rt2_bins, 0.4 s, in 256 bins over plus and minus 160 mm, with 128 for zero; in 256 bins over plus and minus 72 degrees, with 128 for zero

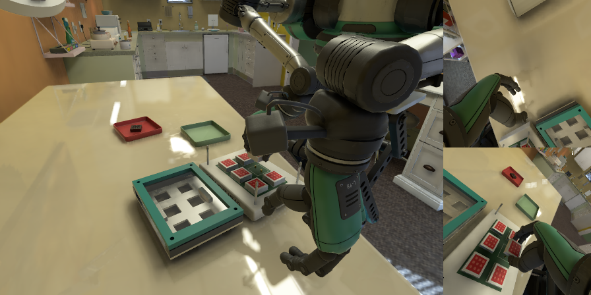R 397 -7 82, 0 0 -100, -1 -100 0, 32, tips 16 23 124, 24 70 126, 7 71 125, -10 43 56, -22 41 51. L 577 225 124, -3 -63 -77, -2 -77 63, 48, tips 15 -15 124, 23 -78 125, 7 -79 125, -10 -40 66, -21 -39 59. Base. Camera 780 372 380, -51 -72 -47, -82 58 1

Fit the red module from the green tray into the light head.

0 126 129 111 128 128 129 208 128 128 128 128 128 128 128 128 128 128 128 128 128 128 128 128 128 128 128 128 128 126 128 128 128 128 128 128 128 128 128 128 128 128 128 128 128 128 128 128
